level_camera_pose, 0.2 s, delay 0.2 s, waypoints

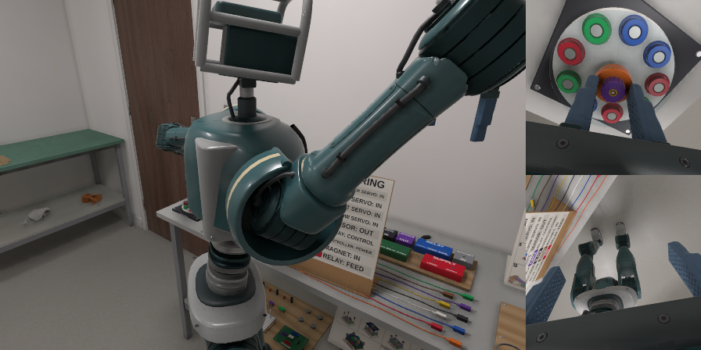R 352 144 602, 0 100 0, 21 0 -98, 110. L -294 634 1333, 1 100 0, -32 1 -95, 32. Base. Camera 701, 0 37 93, 100 0 0
R588536401500600500521500402110 L426658583501600500468501405032 B500500500

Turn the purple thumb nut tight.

L426658583501600500557500418032
